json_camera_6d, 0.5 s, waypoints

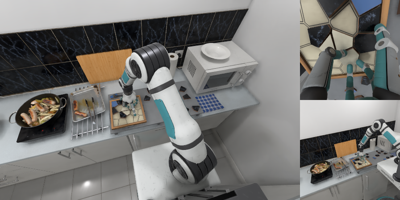R -148 36 961, 0 59 81, 75 -53 39, 35, tips 0 -26 147, 93 -31 144, 15 21 147, -15 20 147, -93 -30 143. Base. Camera 898, 0 -59 -81
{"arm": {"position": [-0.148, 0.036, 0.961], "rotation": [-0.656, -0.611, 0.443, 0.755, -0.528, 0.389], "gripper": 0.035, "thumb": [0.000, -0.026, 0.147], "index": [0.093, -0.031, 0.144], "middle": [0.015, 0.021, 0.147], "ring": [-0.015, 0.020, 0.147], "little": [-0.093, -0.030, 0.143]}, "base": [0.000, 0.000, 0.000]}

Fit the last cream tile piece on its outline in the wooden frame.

{"arm": {"position": [-0.148, 0.036, 0.961], "rotation": [-0.656, -0.611, 0.443, 0.755, -0.528, 0.389], "gripper": 0.059, "thumb": [0.000, -0.041, 0.147], "index": [0.109, -0.036, 0.132], "middle": [0.023, 0.033, 0.147], "ring": [-0.024, 0.033, 0.147], "little": [-0.106, -0.034, 0.135]}, "base": [0.000, 0.000, 0.000]}
